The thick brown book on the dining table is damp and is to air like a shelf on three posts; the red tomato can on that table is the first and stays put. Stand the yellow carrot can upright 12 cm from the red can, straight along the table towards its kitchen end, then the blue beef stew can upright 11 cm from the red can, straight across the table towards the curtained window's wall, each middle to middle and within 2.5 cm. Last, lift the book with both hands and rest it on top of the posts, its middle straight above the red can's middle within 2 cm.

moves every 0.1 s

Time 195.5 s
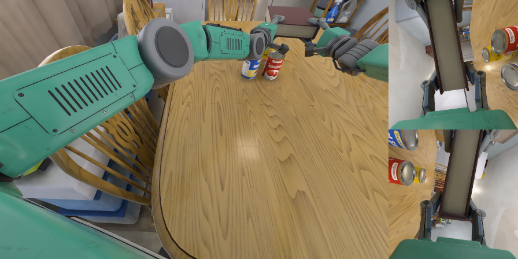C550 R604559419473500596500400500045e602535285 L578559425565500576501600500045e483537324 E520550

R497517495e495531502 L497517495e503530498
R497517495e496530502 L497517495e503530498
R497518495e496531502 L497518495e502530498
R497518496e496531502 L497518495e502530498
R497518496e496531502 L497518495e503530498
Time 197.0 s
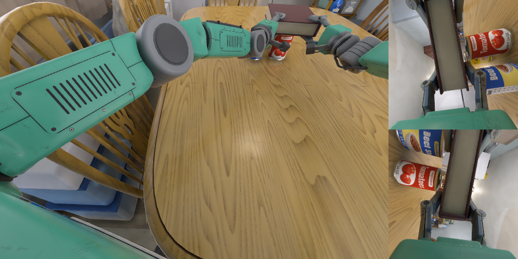C550 R604557419473499596500400500045e602534286 L578557425565499576501600500045e483536325 E520550

hold
R497498495 L497497495
L497498495
R497499495e498509501 L497499495e502509498
R497500495e497510501 L497499495e502511499
R498500495e497511502 L497500495e502511499
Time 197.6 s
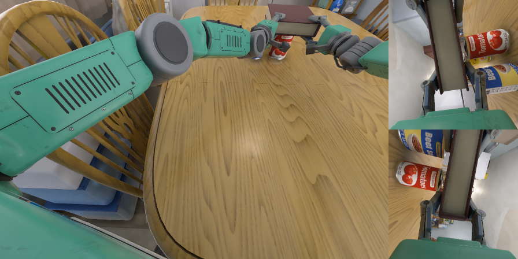C550 R604557419473500596500400500045e602534286 L578557425565499576501600500045e483536325 E520550

R498500496e496512502 L497500496e503512498
R497500496e496513502 L497500496e503513497
R497501496e496513502 L497500496e503513498
R497501496e496513502 L497500496e503513498
R498501495e496514502 L497501496e504514497
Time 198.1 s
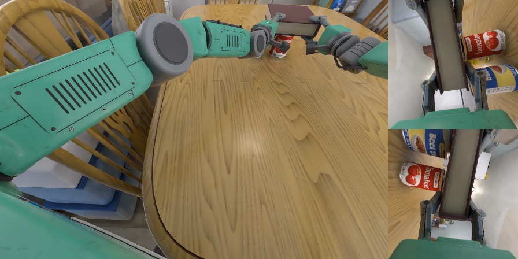C550 R604557419473500596500400500045e602534286 L578557425565500576501600500045e483536325 E520550

R498501496e496513502 L497501496e503513498
R497500496e496512502 L497500496e502512497
R497500496e497512502 L497499496e502513498
R497499495e498510502 L497499496e502511498
R498500495e497511501 L497499495e502510499
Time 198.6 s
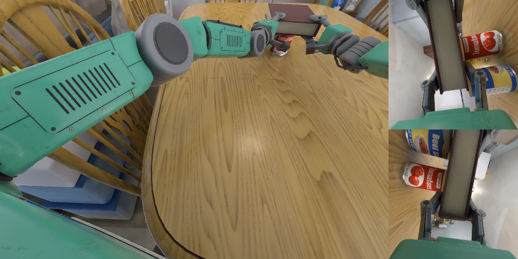C550 R604557419473499596500400499045e602534286 L578557425565499576501600501045e483536325 E520550

R498499496 L497499496e503510498
Le502509497
hold
hold
hold
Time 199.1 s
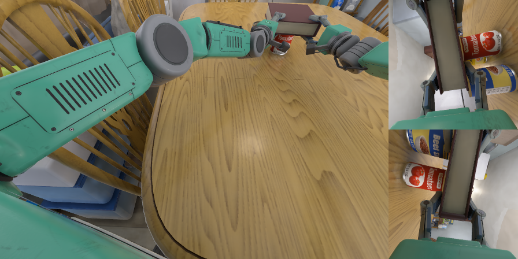C550 R604557419473498596500400498045e602535286 L578557425565498576501600501045e483536325 E520550

R498499496 L497499496
R498500496499501500540 L497500496499499500540
R497500496498501500540 L497500496498499500540
R497500496498501500540 L497500497498499500540
R498500497499501500539 L497500498499499500540
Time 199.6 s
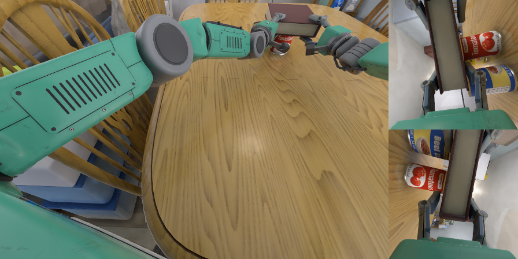C550 R604558419473499596500400499065e602534286 L578557425565498576501600501046e483537325 E520550

L497499498498500501540
hold
hold
hold
hold
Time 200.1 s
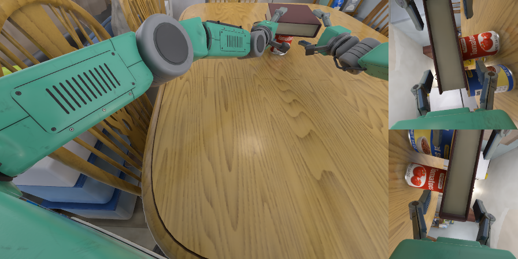C550 R604558419473499596500400499086e602534286 L578558425565500576500600500086e483536325 E520550

R499498494 L496498495
R500498491 L494498493
R501498486 L490497490
R502498481 L487497486
R503497476 L485497481
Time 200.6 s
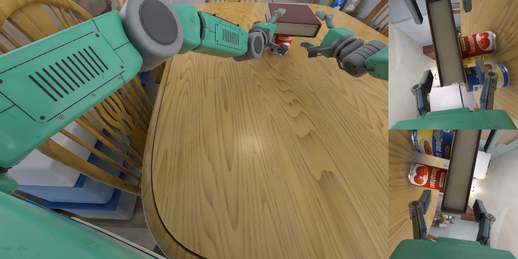C550 R605558415473499596500400499086e609529282 L575558421565500576500600500086e478527328 E520550

R502497472 L484497477
R501496468 L483496473
R500493466500499500530 L483493471500500499530
R500485468 L484485473
R501476472 L485476477
